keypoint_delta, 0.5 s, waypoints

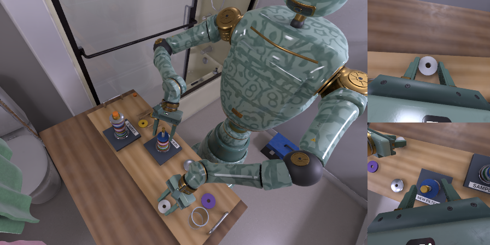R -20 630 394, -16 85 -51, -95 1 31, 62. L 5 728 141, -56 74 -38, -54 2 84, 45. Base. Camera 1597, 9 80 59, 99 -11 0

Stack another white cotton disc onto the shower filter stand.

R492493548489496493493495502 L499445520503500502490500512 B500500500
